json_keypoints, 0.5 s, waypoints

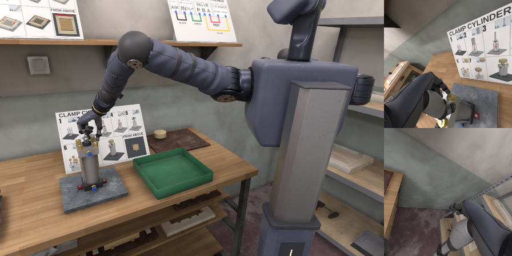R 521 -94 369, 0 0 -100, 100 -7 0, 96, tips 15 -12 123, 21 106 124, 4 106 125, -13 107 122, -28 104 102. L 170 741 230, 0 0 -100, -26 -97 1, 12, tips 15 -28 124, 15 -66 125, 6 -43 73, -10 -40 65, -21 -40 58. Camera -750 363 647, 93 -3 -37, -2 -100 4
{"right": {"points": [520.3, -94.3, 489.1, 462.8, -90.5, 368.9, 578.6, -98.2, 369.3], "thumb": [14.9, -12.0, 123.1], "index": [21.1, 105.6, 124.2], "middle": [3.9, 106.3, 125.3], "ring": [-12.5, 106.7, 121.6], "little": [-28.2, 104.4, 102.2]}, "left": {"points": [171.1, 741.5, 350.3, 166.3, 725.6, 230.4, 174.6, 756.2, 230.2], "thumb": [15.3, -27.8, 124.4], "index": [14.9, -66.2, 125.1], "middle": [6.2, -42.7, 73.3], "ring": [-10.1, -39.7, 65.3], "little": [-21.4, -39.7, 58.4]}}

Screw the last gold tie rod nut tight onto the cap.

{"right": {"points": [521.3, -94.1, 488.5, 463.7, -90.3, 368.4, 579.4, -98.1, 368.7]}, "left": {"points": [171.7, 741.5, 350.6, 175.0, 726.1, 230.6, 168.2, 756.8, 230.6], "thumb": [15.3, -27.8, 124.2], "index": [14.8, -65.3, 125.4], "middle": [6.2, -43.5, 74.1], "ring": [-10.1, -40.7, 65.7], "little": [-21.4, -38.7, 59.7]}}
